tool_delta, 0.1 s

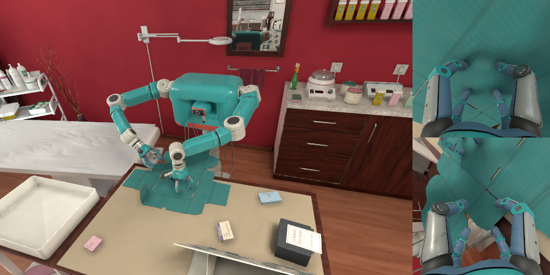R -313 782 928, 67 69 -28, -63 72 29, 62, tips 0 -40 123, 39 0 123, 0 35 122, -39 0 123. L -154 793 759, 0 100 0, -96 0 26, 66, tips 0 39 123, 40 0 123, 0 -40 123, -40 0 123. Base. Camera 817, -2 56 83, 100 4 0

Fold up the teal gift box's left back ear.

R499490507502499499511t500500500i500500500m500511502r500500500 L500500506500500500501t500500500i498500500m500500500r499500501 B500500500
